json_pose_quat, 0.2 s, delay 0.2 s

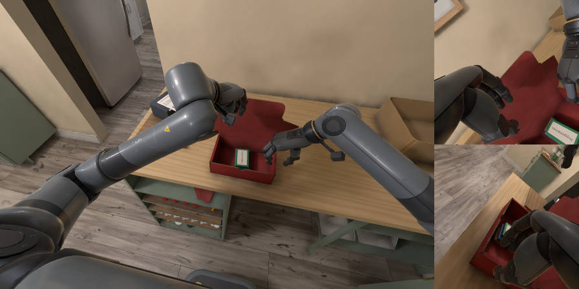R 505 -110 909, 0 0 -100, 4 100 0, 33, tips 17 22 123, 26 71 124, 6 72 124, -13 40 67. L 530 51 1055, 22 -10 -97, -88 41 -24, 29, tips 17 -24 123, 26 -69 125, 6 -69 125, -13 -40 67. Base. Head 12 50. Camera 125 15 1408, 63 13 -77, 21 -98 0
{"right": {"position": [0.505, -0.110, 0.909], "rotation": [0.002, -0.018, -1.000, -0.001], "gripper": 0.033, "thumb": [0.017, 0.022, 0.123], "index": [0.026, 0.071, 0.124], "middle": [0.006, 0.072, 0.124], "ring": [-0.013, 0.040, 0.067]}, "left": {"position": [0.530, 0.051, 1.055], "rotation": [0.068, -0.536, 0.836, -0.101], "gripper": 0.029, "thumb": [0.017, -0.024, 0.123], "index": [0.026, -0.069, 0.125], "middle": [0.006, -0.069, 0.125], "ring": [-0.013, -0.040, 0.067]}, "base": [0.000, 0.000, 0.000], "head": [0.207, 0.873]}

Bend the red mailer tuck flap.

{"right": {"position": [0.506, -0.109, 0.909], "rotation": [0.002, -0.019, -1.000, -0.001]}, "left": {"position": [0.568, 0.019, 1.087], "rotation": [0.076, -0.649, 0.753, -0.083], "index": [0.025, -0.070, 0.125], "ring": [-0.013, -0.041, 0.067]}}
